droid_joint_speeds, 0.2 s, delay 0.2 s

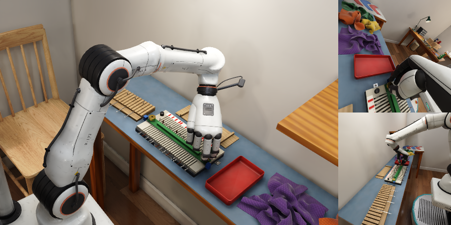R joints -3 19 93 -64 116 100, 539 -83 68, 1 -1 -100, -65 -76 0, 9, tips 21 51 177, 34 82 178, 9 82 179, -14 57 94, -30 55 85. Torso joints 339. Base. Camera -182 -648 936, 53 57 -62, 77 -63 8

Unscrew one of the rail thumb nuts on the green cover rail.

[0.45, 0.29, -0.46, 0.59, 0.66, 1.24, 0.93, 0.000, 0.000, 0.000, 0.000, 0.000, 0.000, 0.000, 0.000, 0.000, 0.000, 0.000, 0.000, 0.000, 0.000, 0.000, 0.000, 0.000, 0.000, 0.00]
